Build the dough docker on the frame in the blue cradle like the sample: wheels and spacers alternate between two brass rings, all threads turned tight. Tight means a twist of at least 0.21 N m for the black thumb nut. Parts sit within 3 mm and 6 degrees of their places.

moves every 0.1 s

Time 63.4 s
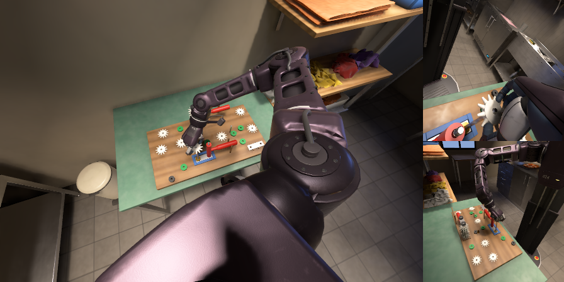C562 R480643316505600497440500420024t513514590i513565591m505536558r492534551l482534546e544566334 E461562

R498527500488500484500m500500501
R498531500491500488500l500500501
R499535499494500492500
R499538499497500496500m500500501r500500501
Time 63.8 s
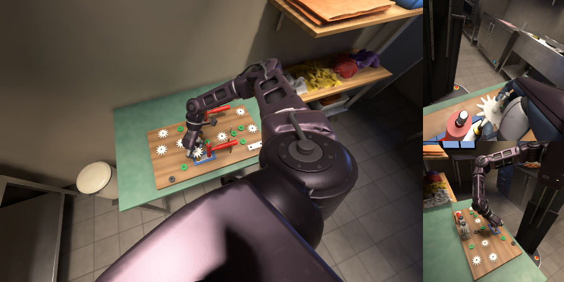C562 R480656316524595481440500420023t513514590i513564591m505536558r492534552l482534547e533575333 E461562

R500539499e481523493
R500535499e485520493
R499530499
R499518499
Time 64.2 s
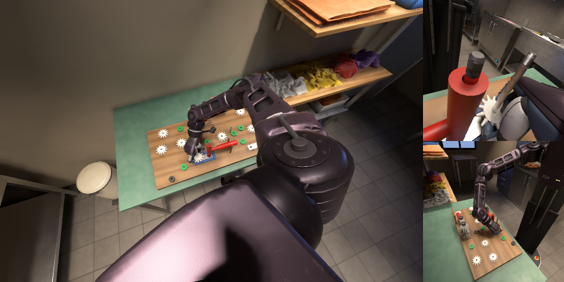C562 R481668316526595480440499420023t513514590i513564591m505536559r492534553l482534547e526584331 E461562

hold
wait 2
Rt500501500l501500501
Rt500499500i500501500m500500501r500500501
Rt500497501i500504501m500500502r500500502l500499502
